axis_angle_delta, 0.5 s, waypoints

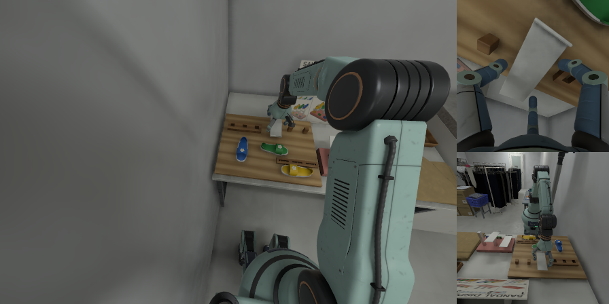R 604 53 879, 21 0 -98, 0 100 0, 93, tips 0 -55 147, 47 27 147, -47 27 147. Base. Camera 42 219 1465, 52 7 -85, 13 -99 0

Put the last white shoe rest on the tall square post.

position: 0.0 0.0 -1.0; rotation: 0.14 -0.84 -0.52 0.2; gripper: 8.4; thumb: 0.0 0.5 0.0; index: -0.4 -0.3 0.0; middle: 0.8 -0.5 0.0
base: -0.1 0.0 0.0
